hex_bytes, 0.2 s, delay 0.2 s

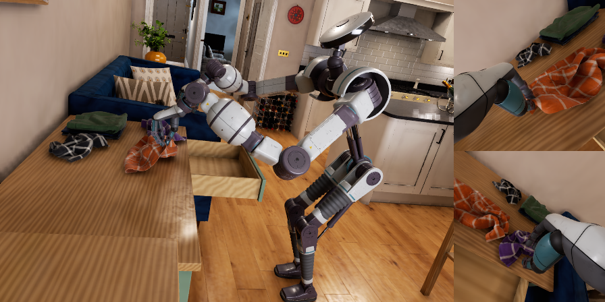R -136 446 1718, -1 100 -1, -99 -2 -17, 32, tips 22 32 153, 30 84 154, 6 84 154. L -184 480 1288, 0 100 0, 100 0 -6, 0, tips 21 -46 153, 30 -63 155, 4 -59 153. Base. Camera 1436, 5 35 93, 99 -15 0

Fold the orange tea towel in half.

800800800800800800BAE8008008008008008008008008007F28037F87EE80F810FFF800800800800800800800800800800800800
